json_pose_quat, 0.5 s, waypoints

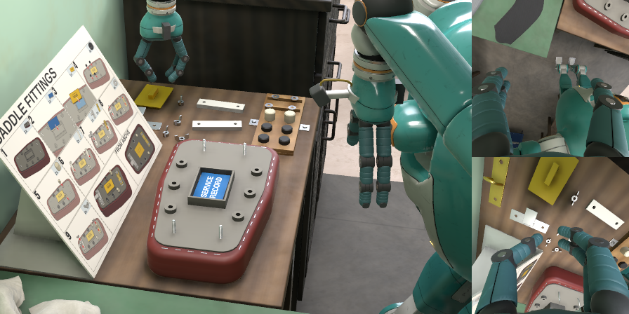R 598 -367 113, 4 2 -100, -96 -29 -4, 23, tips 0 -21 146, 12 20 147, -12 20 146. L 301 250 291, 0 0 -100, 0 -100 0, 126, tips 0 75 145, 12 -74 147, -12 -74 147. Base. Camera 543 1144 912, -6 -83 -56, -100 6 1
{"right": {"position": [0.598, -0.367, 0.113], "rotation": [0.017, -0.802, 0.597, -0.010], "gripper": 0.023, "thumb": [0.000, -0.021, 0.146], "index": [0.012, 0.020, 0.147], "middle": [-0.012, 0.020, 0.146]}, "left": {"position": [0.301, 0.250, 0.291], "rotation": [0.001, 1.000, 0.001, 0.001], "gripper": 0.126, "thumb": [0.000, 0.075, 0.145], "index": [0.012, -0.074, 0.147], "middle": [-0.012, -0.074, 0.147]}, "base": [0.000, 0.000, 0.000]}

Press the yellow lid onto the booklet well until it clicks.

{"right": {"position": [0.623, -0.463, 0.059], "rotation": [0.016, -0.587, 0.809, -0.017], "gripper": 0.024, "middle": [-0.012, 0.020, 0.147]}}
